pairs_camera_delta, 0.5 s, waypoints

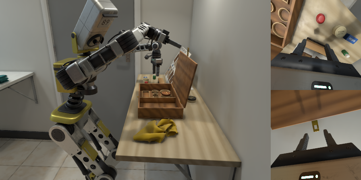R 240 -253 1080, 91 40 11, 4 -34 94, 52. L 156 -127 1462, 1 94 34, -26 -33 91, 63. Base. Camera 1311, -1 -94 -34

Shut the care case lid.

R: position x=+39 y=+17 z=+5 rotation rx=+0.4 ry=+0.1 rz=-0.4 grip=-7 | base forward=+0 left=+0 turn_left=+0.0
